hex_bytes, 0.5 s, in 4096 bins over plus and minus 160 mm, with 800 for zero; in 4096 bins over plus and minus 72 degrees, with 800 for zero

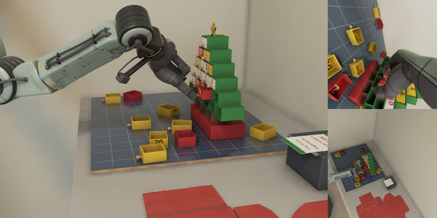R 60 234 865, 69 71 13, -19 0 98, 30, tips 20 23 149, 19 90 150, 8 52 88, -13 49 79. Base. Camera 363, 0 31 95, 100 1 0

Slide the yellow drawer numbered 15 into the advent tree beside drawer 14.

77C8E98AE80C7FD80BBF58008008008007F48007F3800806800800800800800800
